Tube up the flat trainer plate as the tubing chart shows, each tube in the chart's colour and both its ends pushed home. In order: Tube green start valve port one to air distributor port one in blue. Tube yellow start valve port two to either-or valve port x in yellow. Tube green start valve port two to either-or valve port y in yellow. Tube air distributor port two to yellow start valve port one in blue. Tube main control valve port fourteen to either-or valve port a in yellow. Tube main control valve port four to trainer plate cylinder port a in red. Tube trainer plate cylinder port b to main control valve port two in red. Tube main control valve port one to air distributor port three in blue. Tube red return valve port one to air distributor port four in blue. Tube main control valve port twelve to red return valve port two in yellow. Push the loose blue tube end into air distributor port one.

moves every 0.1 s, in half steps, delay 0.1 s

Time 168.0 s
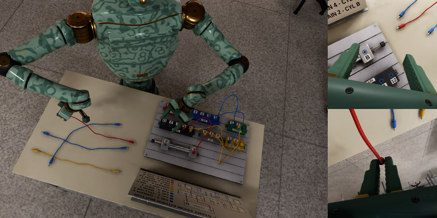C565 R400769361442582503466480408011e366703382 L523763348453582468443499582071e603728412

R584408466473510479500 L469502525
R586412469481506475500 L451510539
R590414472488502472500 L438520548
R593416474491502470500 L436532548
R598416477491500467500 L441548544
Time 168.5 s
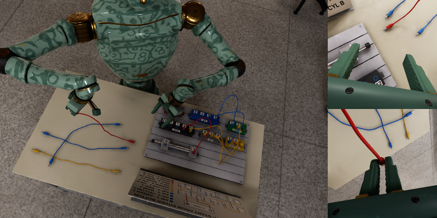C565 R424745352463592490454472415011e374689376 L511767357453582467442500582071e600731410

R600416481489500466500 L454564536
R602418485489500463500 L465572527497500501500
R601420491488500460500e525484485 L478572519
R593424498488500460500e521490487 L488566511
R576438506492500473500e527478489 L495552504
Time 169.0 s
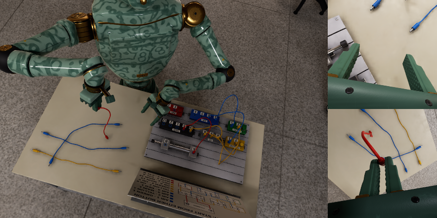C565 R451722349495598481446481418011e383679371 L501785364453582467442500582071e592744411

R553454512 L498534503
R528474509 L501518503
R509492504
hold
hold
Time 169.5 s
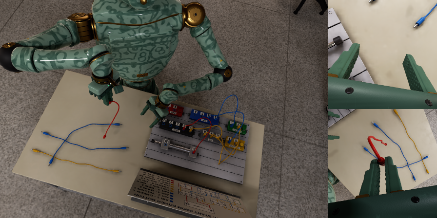C565 R461714350503598478445484418011e388674369 L500792364453582467443501582071e591748414

hold
hold
L503498499
hold
hold
